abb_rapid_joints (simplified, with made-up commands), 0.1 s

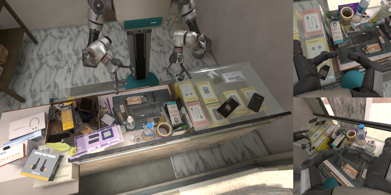R joints 19 25 -14 141 48 -83 108, 545 -153 340, 59 65 -48, 63 -74 -23, 31, tips 0 -27 130, 23 102 129, 0 22 131, -23 102 129. L joints 29 27 -27 133 -150 103 -61, 505 128 252, 61 -20 -77, -30 -95 1, 24, tips 0 23 128, 23 -100 131, 0 -19 129, -23 -100 131. Torso joints 748. Base. Camera 1035 -167 1004, -48 11 -87, 19 98 1
T_ROB_R: MoveAbsJ [19.1,25.2,-13.9,141.4,48.3,-82.7,107.9], v10, fine, tool0;
T_ROB_R: g_MoveTo 31.2;
T_ROB_R: Set_thumb [0.0,-26.5,129.8];
T_ROB_R: Set_index [23.0,102.1,129.2];
T_ROB_R: Set_middle [0.0,22.3,130.6];
T_ROB_R: Set_ring [-23.0,102.1,129.2];
T_ROB_L: MoveAbsJ [29.5,26.9,-26.6,132.9,-150.5,103.1,-60.7], v10, fine, tool0;
T_ROB_L: g_MoveTo 23.5;
T_ROB_L: Set_thumb [0.0,22.7,128.4];
T_ROB_L: Set_index [23.0,-100.2,131.0];
T_ROB_L: Set_middle [0.0,-18.5,129.5];
T_ROB_L: Set_ring [-23.0,-100.2,131.0];
Set_torso [748.3];
Set_base [0.0,0.0,0.0];

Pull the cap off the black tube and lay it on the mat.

T_ROB_R: MoveAbsJ [19.0,24.6,-16.3,141.0,43.6,-85.0,110.7], v150, fine, tool0;
T_ROB_R: g_MoveTo 30.1;
T_ROB_R: Set_thumb [0.0,-24.8,129.3];
T_ROB_R: Set_index [23.0,102.1,128.9];
T_ROB_R: Set_middle [0.0,22.8,130.6];
T_ROB_R: Set_ring [-23.0,102.1,128.9];
T_ROB_L: MoveAbsJ [37.0,23.9,-38.9,125.0,-150.5,104.4,-52.4], v500, fine, tool0;
T_ROB_L: g_MoveTo 27.5;
T_ROB_L: Set_thumb [0.0,23.4,129.5];
T_ROB_L: Set_index [23.0,-103.4,129.3];
T_ROB_L: Set_middle [0.0,-21.0,130.6];
T_ROB_L: Set_ring [-23.0,-103.4,129.3];
Set_torso [747.2];
Set_base [0.0,-0.1,0.0];
